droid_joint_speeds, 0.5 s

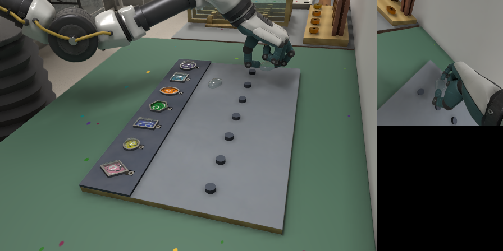R joints 50 7 61 -10 -72 24, 680 -343 39, 0 -1 -100, 89 -46 1, 16, tips 17 25 106, 17 68 107, 7 44 64, -10 41 57, -22 41 52. Torso joints 285. Base. Camera 308 -923 380, 23 78 -59, 94 -34 -8

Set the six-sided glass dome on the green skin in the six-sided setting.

[-0.65, 0.23, 1.10, 0.38, -0.42, -0.18, 0.99, 0.000, 0.000, 0.000, 0.000, 0.000, 0.000, 0.000, 0.000, 0.000, 0.000, 0.000, 0.000, 0.000, 0.000, 0.000, 0.000, 0.000, 0.000, 0.000]
